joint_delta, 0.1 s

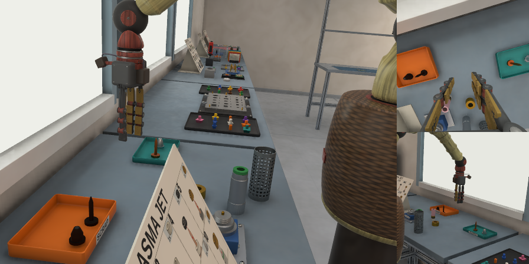R joints -18 43 25 62 0 49 -159, 719 226 166, 0 0 -100, -5 -100 0, 47. Torso joints 347. Camera 349 1022 460, 21 -92 -31, -97 -25 8

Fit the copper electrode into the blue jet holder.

R551478513526496487501500
